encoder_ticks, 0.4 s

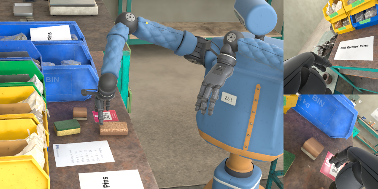R joints -50 130 28 96 -76 94 -12, 410 -481 54, -1 0 -100, -75 -66 1, 93, tips 17 -9 123, 28 101 125, 6 102 125, -18 102 121. L joints 119 14 -83 108 -99 98 -88, 432 -14 274, 0 0 -100, -100 0 0, 96, tips 17 13 122, 29 -106 123, 6 -107 125, -18 -107 121. Torso joints 403. Camera 1766 528 980, -77 -46 -44, -54 84 6
1481,3523,2366,3146,1179,3117,1908,93,17,-9,123,28,101,125,6,102,125,-18,102,121,3403,2208,1107,3275,916,3159,1052,96,17,13,122,29,-106,123,6,-107,125,-18,-107,121,403

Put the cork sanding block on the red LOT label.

1470,3554,2383,3165,1212,3113,1953,93,17,-9,123,29,102,125,6,102,125,-18,102,121,3403,2209,1107,3276,916,3158,1052,96,17,13,122,29,-106,123,6,-107,125,-18,-107,121,403
